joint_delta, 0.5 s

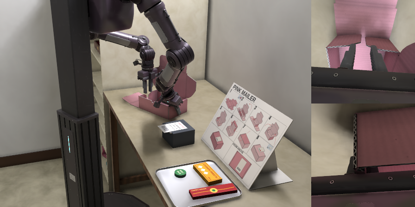R joints 19 28 -80 73 9 -44 74, 427 -109 24, 51 0 -86, 0 100 0, 10. L joints 26 20 -50 69 -63 -53 12, 426 114 85, 0 0 -100, 100 -1 0, 29. Torso joints 944. Base. Camera -938 -1311 827, 65 65 -38, 71 -71 0

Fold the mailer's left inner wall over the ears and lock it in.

R500494486486528513496490 L395587597630525481687473 B500500500
